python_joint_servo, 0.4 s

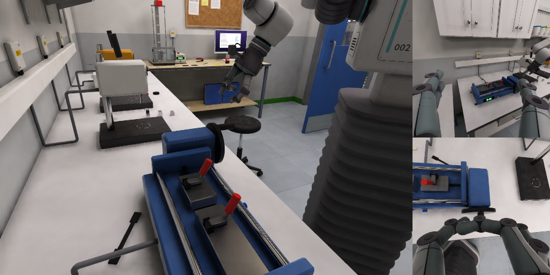R joints 36 127 -57 144 -117 61 -5, 234 -508 1125, 22 -44 -87, -70 -69 17, 27, tips 0 -28 139, 12 -21 106, -12 54 147. L joints 12 39 -5 123 -79 52 -135, 441 97 1350, 38 -92 -7, -93 -38 -4, 126, tips 0 75 145, 12 -74 147, -12 -74 147. Torso joints 426. Camera 888 -318 1316, -83 -33 -44, -38 93 3
right.servo_j([0.623, 2.218, -0.997, 2.509, -2.050, 1.067, -0.092])
right.gripper.move(0.027)
right.move_thumb(0.000, -0.028, 0.139)
right.move_index(0.012, -0.021, 0.106)
right.move_middle(-0.012, 0.054, 0.147)
left.servo_j([0.210, 0.672, -0.092, 2.140, -1.372, 0.915, -2.356])
left.gripper.move(0.126)
left.move_thumb(0.000, 0.075, 0.145)
left.move_index(0.012, -0.074, 0.147)
left.move_middle(-0.012, -0.074, 0.147)
torso.move(0.426)

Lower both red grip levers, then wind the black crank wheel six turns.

right.servo_j([0.624, 2.221, -0.997, 2.510, -2.047, 1.067, -0.094])
right.gripper.move(0.085)
right.move_thumb(0.000, -0.059, 0.145)
right.move_index(0.012, 0.057, 0.147)
right.move_middle(-0.012, 0.059, 0.147)
left.servo_j([0.211, 0.672, -0.093, 2.140, -1.373, 0.915, -2.355])
